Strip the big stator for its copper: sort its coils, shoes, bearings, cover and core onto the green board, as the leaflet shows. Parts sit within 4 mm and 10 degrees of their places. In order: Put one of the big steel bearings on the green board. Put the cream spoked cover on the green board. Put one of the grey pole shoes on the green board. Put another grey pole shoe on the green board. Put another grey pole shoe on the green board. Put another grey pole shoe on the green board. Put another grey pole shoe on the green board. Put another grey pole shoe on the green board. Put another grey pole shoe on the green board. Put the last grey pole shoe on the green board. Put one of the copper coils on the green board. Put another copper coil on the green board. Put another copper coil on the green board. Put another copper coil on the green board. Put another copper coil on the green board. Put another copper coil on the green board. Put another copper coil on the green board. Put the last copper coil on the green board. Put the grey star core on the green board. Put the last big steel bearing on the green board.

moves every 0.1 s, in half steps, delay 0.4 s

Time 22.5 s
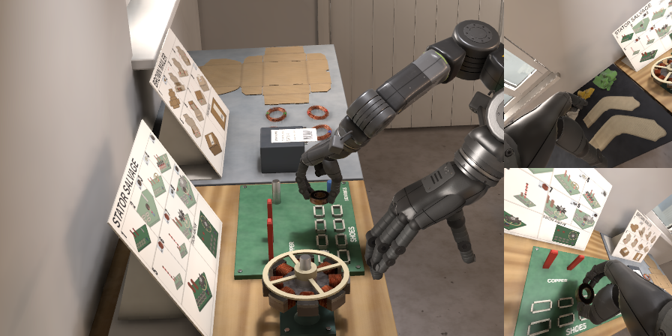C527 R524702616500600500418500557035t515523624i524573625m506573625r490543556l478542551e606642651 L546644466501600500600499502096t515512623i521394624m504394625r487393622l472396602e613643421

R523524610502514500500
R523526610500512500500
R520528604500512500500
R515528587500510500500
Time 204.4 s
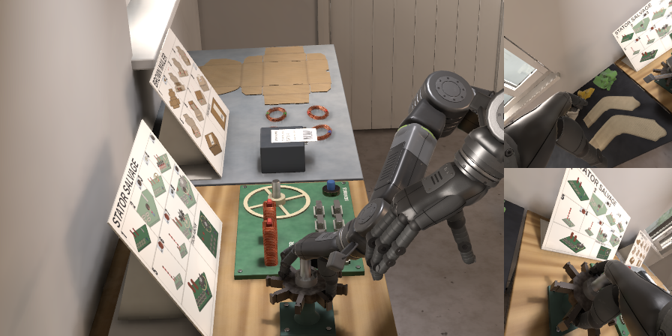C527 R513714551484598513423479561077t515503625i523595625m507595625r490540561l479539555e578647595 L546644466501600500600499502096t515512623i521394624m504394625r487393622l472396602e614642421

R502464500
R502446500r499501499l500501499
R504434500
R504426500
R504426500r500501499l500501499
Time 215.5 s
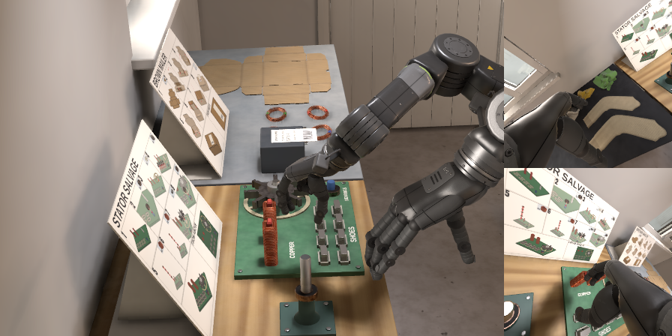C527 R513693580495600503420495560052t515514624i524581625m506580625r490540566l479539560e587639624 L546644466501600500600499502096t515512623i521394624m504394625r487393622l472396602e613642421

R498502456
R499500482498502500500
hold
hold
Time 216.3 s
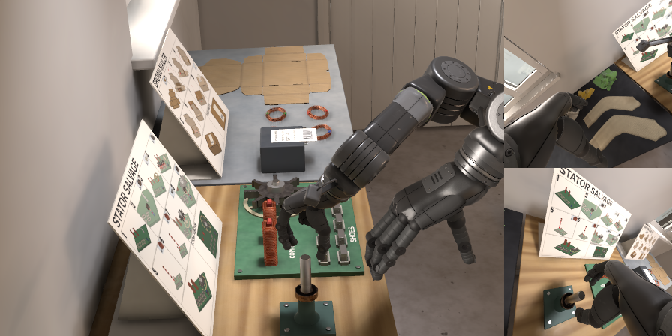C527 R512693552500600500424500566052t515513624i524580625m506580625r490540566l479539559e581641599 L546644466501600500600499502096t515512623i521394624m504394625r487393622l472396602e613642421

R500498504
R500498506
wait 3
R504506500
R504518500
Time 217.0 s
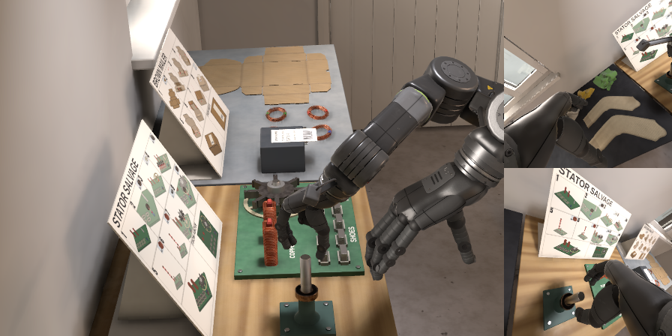C527 R512693552500600500424500566052t515513624i524580625m506580625r490540566l479539559e581641599 L546644466501600500600499502096t515512623i521394624m504394625r487393622l472396602e613642421

R504540500
R502558502
R504572502
R502574502e488530495
R502568500
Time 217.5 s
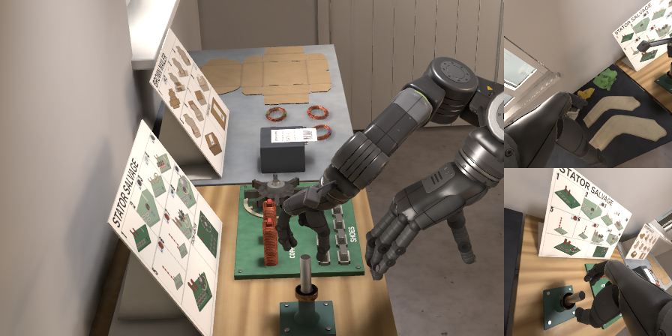C527 R512694552500600500424500565052t515513624i524580625m506580625r490540566l479539559e580642599 L546644466501600500600499502096t515512623i521394624m504394625r487393622l472396602e613642421

R502558500t500503500i500497500m500497500
R504538502t500508500i500492500m500492500
R504520502t500512500i500488500m500488500
R502506502t500504500i500499500m500499500
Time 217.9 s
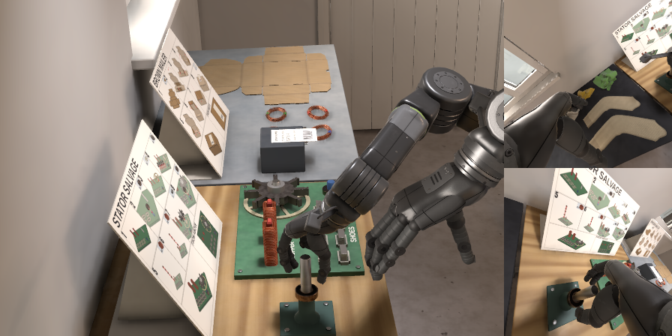C527 R512707552500600500424500566052t515513624i524580625m506580625r490540566l479539559e578647599 L546644466501600500600499502096t515512623i521394624m504394625r487393622l472396602e613642421

R502502502t500498500i501500500m500499500
Rt500503500i500499500m500498499
Rt501508498i499494499m500494498r500500497l501501498
Rt501511498i499494499m500494498
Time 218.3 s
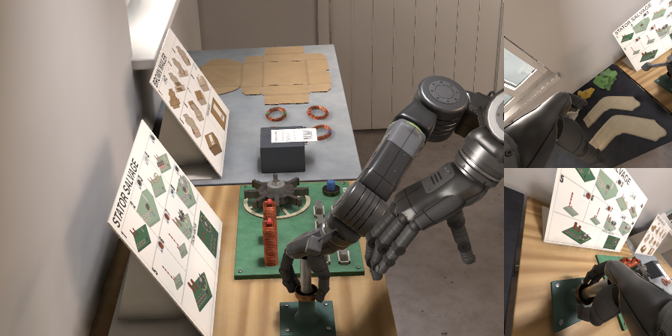C527 R512716552500600500424500566038t515520624i524573625m506573625r490540566l479539559e577651599 L546644466501600500600499502096t515512623i521394624m504394625r487393622l472396602e613642421

R502492502t500508499i499496499m500496499r500500497l501500497
R502482502t500508499i500495499m500495499r500500497l500500498
R502464502t500509499m500494499l500500498
R502444502r500500497l500500498
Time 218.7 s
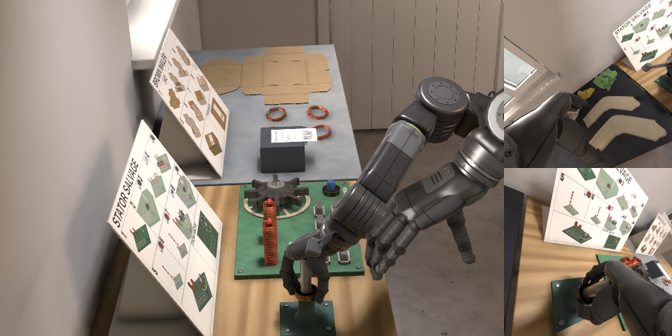C527 R512717552500600500424500565037t515520624i524572625m506572625r490540565l479539559e577651599 L546644466501600500600499502096t515512623i521394624m504394625r487393622l472396602e613642421

R502426502r500500497l501501498
R502418502t500511498l500501498
R502422502t501512497i499494499m500493498r500501497l500501498
R504430502l500500498
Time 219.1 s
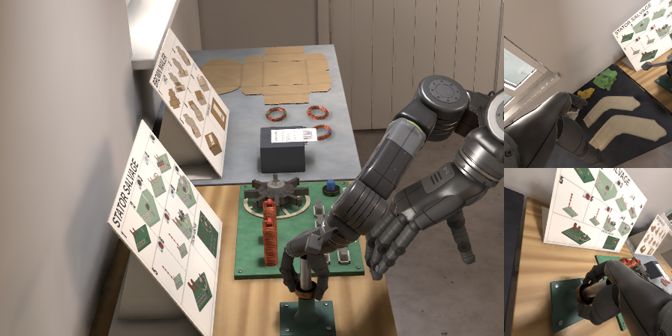C527 R512714552500600500424500565036t515521624i524571625m506572625r490540562l479540556e578650599 L546644466501600500600499502096t515512623i521394624m504394625r487393622l472396602e613642421

R502446502t501513497m500492498l500501498
R502462504r499501499
R503476516
R505480537
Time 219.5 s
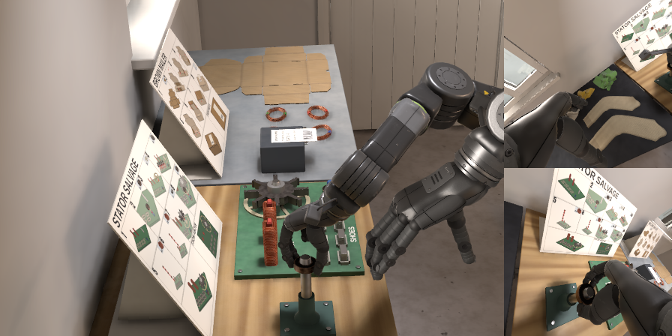C527 R512700552500600500424500566035t515521624i524571625m506572625r491540559l479541553e580644599 L546644466501600500600499502096t515512623i521394624m504394625r487393622l472396602e613642421

R509488565500502500500i499494499r500501499
R513496591
R517510610500502500500
R521518616500502500500
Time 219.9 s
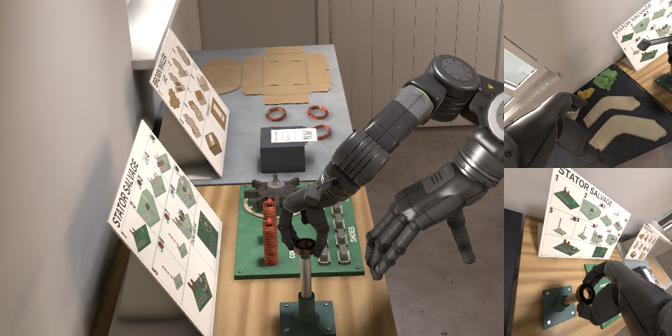C527 R512692553500600500424500565035t515521624i524571625m506571625r490542557l478542551e581640599 L546644466501600500600499502096t515512623i521394624m504394625r487393622l472396602e613642421

R523524614500504500500
R525524614
R525524614e541514592
R525524614500502498500e543514584
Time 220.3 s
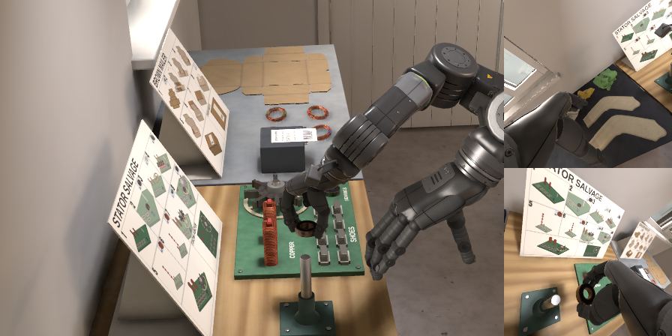C527 R514692568500600500425500566035t515521624i524571625m506571625r490542556l478542551e584639613 L546644466501600500600499502096t515512623i521394624m504394625r487393622l472396602e613642421

R525524614e548516580
R525526614500504500500e548522576
R525526612
R525524612500504500500
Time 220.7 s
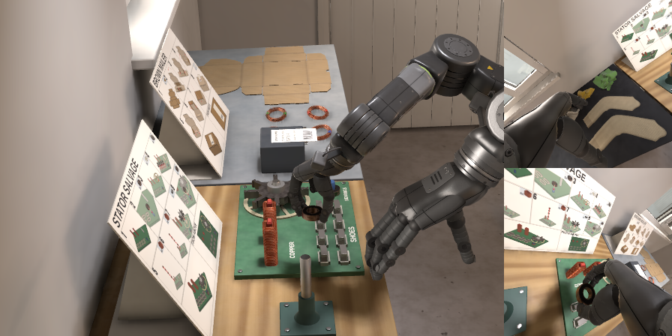C527 R518697590500600500426500567035t515521624i524571625m506571625r490542556l478542551e591641632 L546644466501600500600499502096t515512623i521394624m504394625r487393622l472396602e613643421

R525526612
R523524614
R525526612500502500500
R525524610
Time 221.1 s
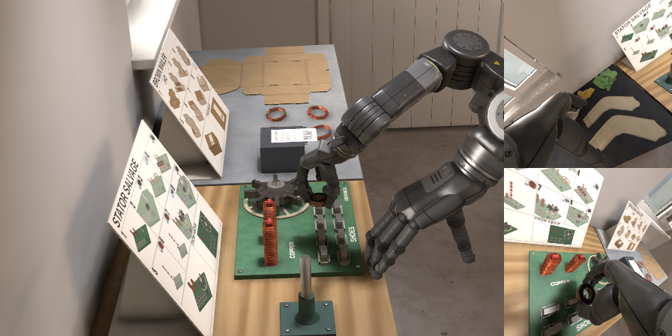C527 R523702611500600500427500569035t515521624i524571625m506571625r490542556l478542551e600645648 L546644466501600500600499502096t515512623i521394624m504394625r487393622l472396602e614642421

R525524610500504500500e559530543
R525524612e557524537
R521526610
R518526604502502502500
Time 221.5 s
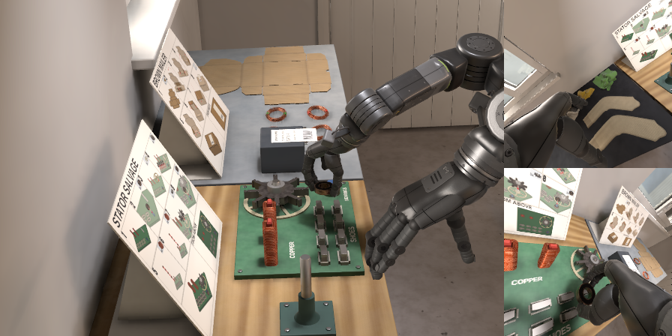C527 R527707633500600499428501570035t515521624i524571625m506571625r490542556l478542551e612651660 L546644466501600500600499502096t515512623i521394624m504394625r487393622l472396602e614642421

R515528585
R509524561502502500500
R503512532
R501504512500502500500
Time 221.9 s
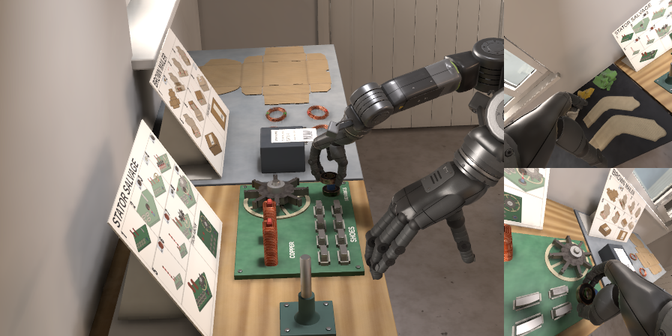C527 R531713655501600499430501571035t515521624i524571625m506571625r490542556l478542551e623657667 L546644466501600500600499502096t515512623i521394624m504394625r487393622l472396602e613642421

R502498502
hold
hold
hold
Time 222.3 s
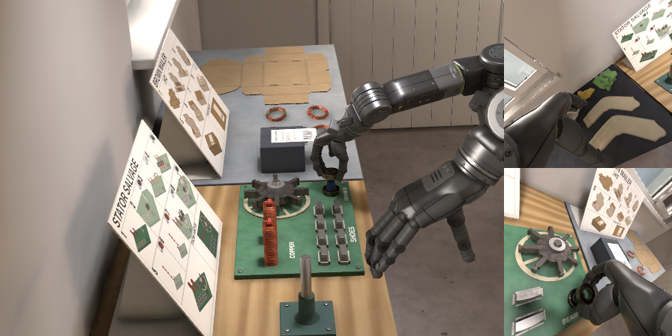C527 R533717667500600500430500572035t515521624i524571625m506571625r490542556l478542551e627661670 L546644466501600500600499502096t515512623i521394624m504394625r487393622l472396602e613642421

hold
R502496494
hold
R500494494
Rt500513498i500494499r500501500
hold
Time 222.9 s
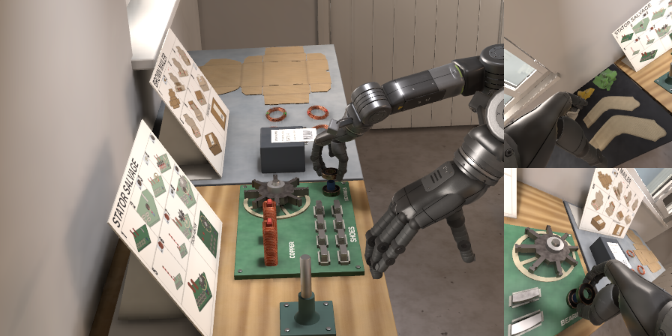C527 R533718668500600499431501572035t515521624i524571625m506571625r490542556l478542551e627661670 L546644466501600500600499502096t515512623i521394624m504394625r487393622l472396602e613642421

hold
R502504500
R502512498500500498500
R502518498
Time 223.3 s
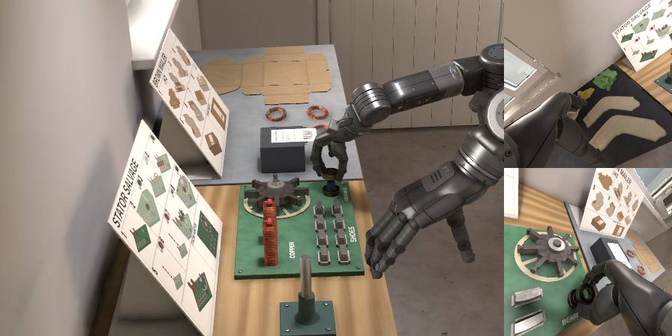C527 R533718668500600499431501572035t515521624i524571625m506571625r490543556l478542551e627661670 L546644466501600500600499502096t515512623i521394624m504394625r487393622l472396602e613642421

R502516498
R502512500
R502510500e500512500
R502510498
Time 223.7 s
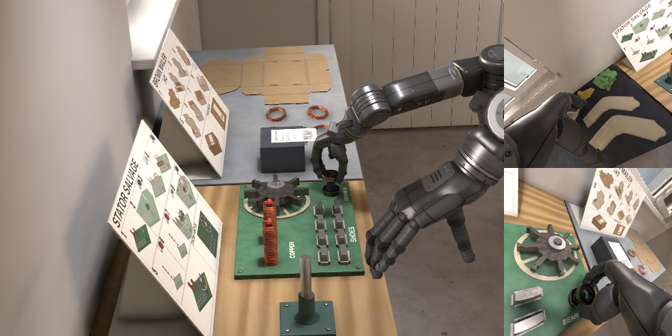C527 R533719668501600499431501572035t515521624i525570625m506571625r490543556l478542551e627661670 L546644466501600500600499502096t515512623i521394624m504394625r487393622l472396602e613642421

R502514498
R500512498
R502510498
hold
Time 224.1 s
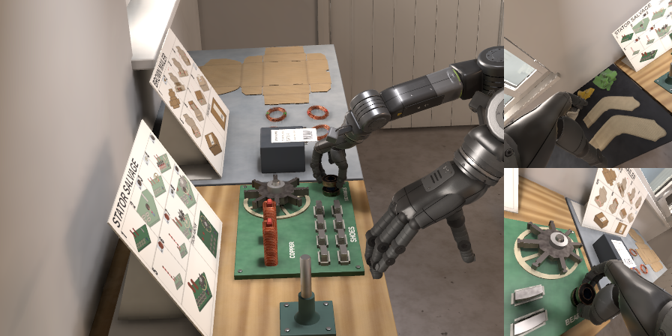C527 R533722668501600499431501572035t515521624i525570625m506571625r490543556l478542551e626662670 L546644466501600500600499502096t515512623i521394624m504394625r487393622l472396602e613642421

hold
hold
R502498498t501510498i499496499m500494498
Rt500503500i500499500m500498500
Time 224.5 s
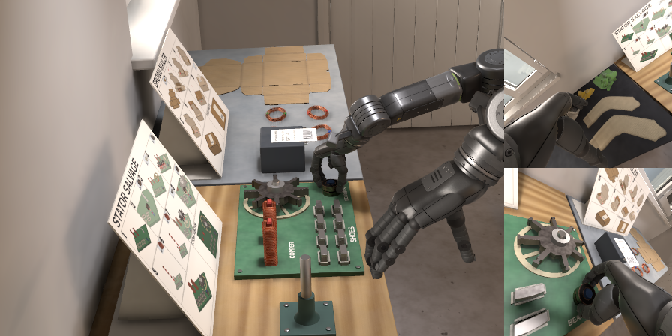C527 R533725668501600500431501572035t514521624i525570625m506571625r490543556l478542551e626664670 L546644466501600500600499502096t515512623i521394624m504394625r487393622l472396602e613642421

Rt500499500i500501500m500501500
Rt500499500i500501500m500501500
Rt500498500i500502500m500502500
Rt500498500i500502500m500502500
Rt500495500i500506500m500506500r500499501l500499501
Rt500497500m500505500r500500503l500498504
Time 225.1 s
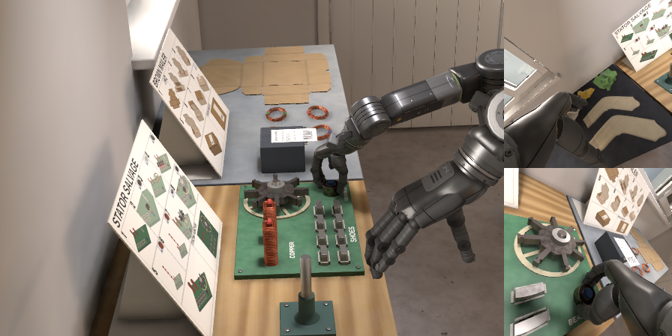C527 R533726668501600499431501572038t514519624i525572625m506573626r490543556l478542551e626664670 L546644466501600500600499502096t515512623i521394624m504394625r487393622l472396602e613642421

R500488500i499504500r500498506l500499503
R500476500t501500500r500499503l501499506
R500458500r500497504
R504450498r500498504l501499504
R506454496l500500502
R509460493l500500501
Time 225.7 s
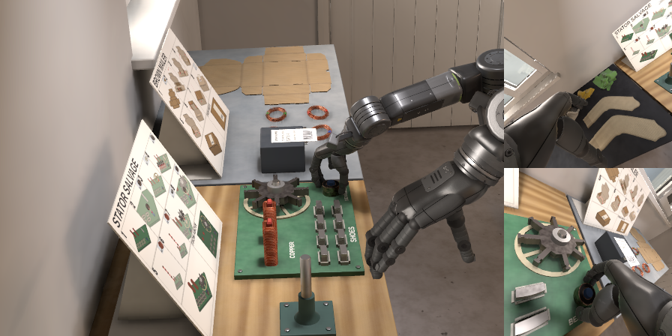C527 R533726668501600499431501572048t514515624i525578625m506578626r490543558l478540554e626664670 L546644466501600500600499502096t515512623i521394624m504394625r487393622l472396602e613643421

R515456487r500501501
R522440482r500501501
R526432478
R526432480
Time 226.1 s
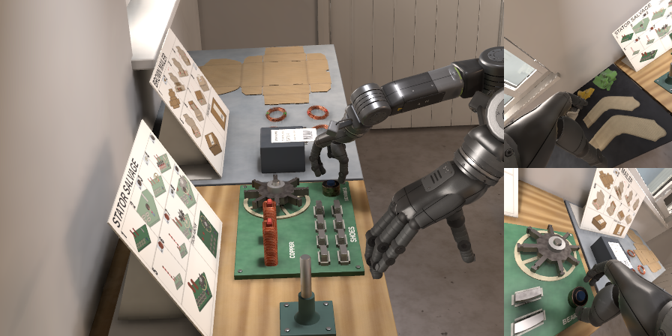C527 R533717668501600499431501572048t515515624i524578625m506579626r490539564l479539559e627662670 L546644466501600500600499502096t515512623i521394624m504394625r487393622l472396602e613642421

R519446483
R513462489
R506480494
hold
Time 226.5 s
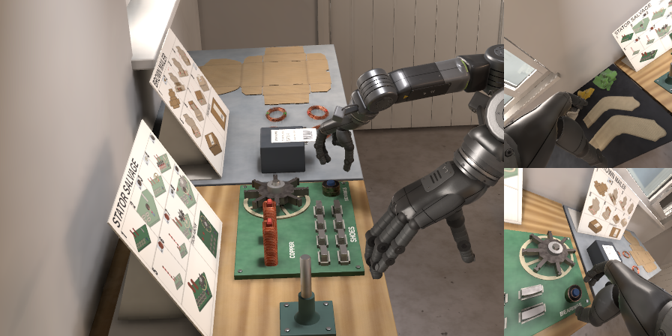C527 R536708665501600499431501572048t515516624i524578625m506579626r490540566l479539559e630661671 L546644466501600500600499502096t515512623i521394624m504394625r487393622l472396602e613642421

hold
hold
hold
hold
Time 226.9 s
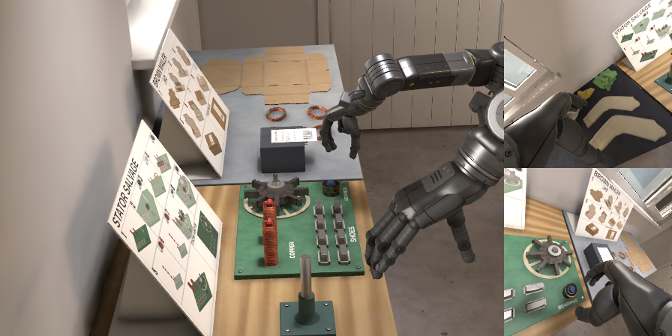C527 R539700663501600499431501572048t515516624i524578625m506579626r490540566l479539559e631660671 L546644466501600500600499502096t515512623i521394624m504394625r487393622l472396602e613643421

hold
hold
hold
hold
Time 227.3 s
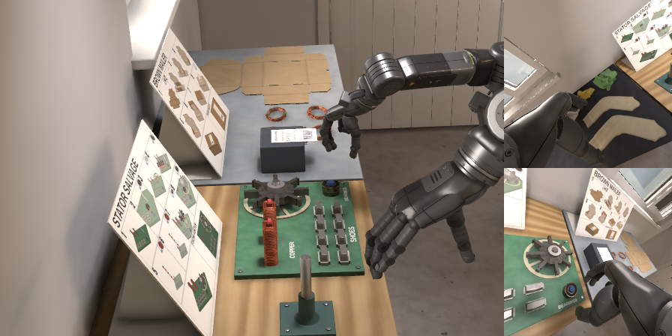C527 R539700663501600499431501572048t515516624i524578625m506579626r490540566l479539559e631660671 L546644466501600500600499502096t515512623i521394624m504394625r487393622l472396602e613643421

hold
hold
hold
hold
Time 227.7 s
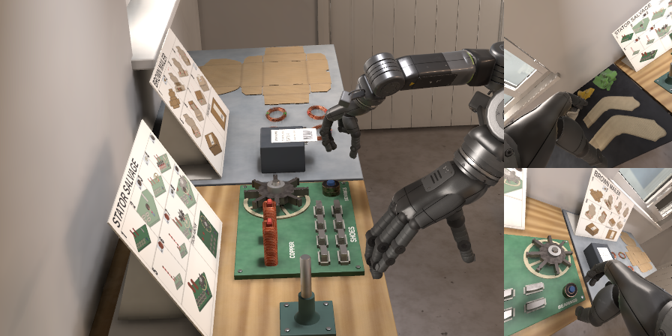C527 R539700663501600499431501572048t515516624i524578625m506579626r490540566l479539559e631660671 L546644466501600500600499502096t515512623i521394624m504394625r487393622l472396602e613642421

done
